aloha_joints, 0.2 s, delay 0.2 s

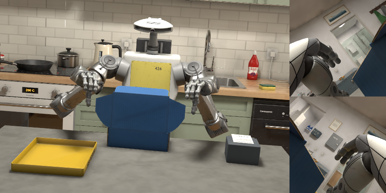R joints 51 37 -24 94 17 -40 33, 853 -193 207, 76 22 -61, 57 22 79, 65, tips 12 10 134, 25 92 135, 7 92 135, -11 92 131. L joints 50 24 -11 95 18 -48 15, 851 188 207, 76 -21 -61, -57 22 -79, 66, tips 12 -10 134, 25 -92 136, 6 -92 135, -11 -92 131. Torso joints 582. Base. Camera 2516 91 559, -98 -5 -20, -6 100 6
[0.865, 0.421, -0.190, 1.665, 0.318, -0.829, 0.269, 0.63, 0.012, -0.010, 0.134, 0.025, -0.092, 0.136, 0.006, -0.092, 0.135, -0.011, -0.092, 0.131, 0.895, 0.642, -0.427, 1.648, 0.298, -0.695, 0.581, 0.63, 0.012, 0.010, 0.134, 0.025, 0.092, 0.135, 0.007, 0.092, 0.135, -0.011, 0.092, 0.131, 0.582, 0.000, 0.000, 0.000]

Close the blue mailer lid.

[0.888, 0.394, -0.208, 1.639, 0.308, -0.822, 0.270, 0.64, 0.012, -0.010, 0.134, 0.025, -0.092, 0.136, 0.006, -0.092, 0.135, -0.011, -0.092, 0.131, 0.897, 0.601, -0.425, 1.663, 0.235, -0.741, 0.604, 0.63, 0.012, 0.010, 0.134, 0.025, 0.092, 0.135, 0.007, 0.092, 0.135, -0.011, 0.093, 0.131, 0.582, 0.000, 0.000, 0.000]
